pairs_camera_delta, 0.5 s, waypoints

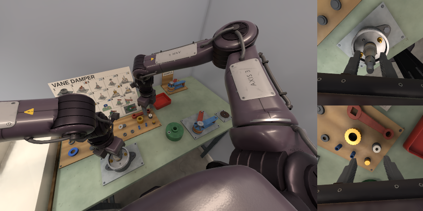R -61 25 628, 0 69 72, 46 -64 61, 55. L -182 199 441, 0 69 72, 95 23 -22, 39. Base. Camera 570, 0 -69 -73

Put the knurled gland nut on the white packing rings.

R: position x=-56 y=+33 z=+12 | L: position x=-30 y=-50 z=-45 grip=+18 | base forward=+0 left=+0 turn_left=+0.0
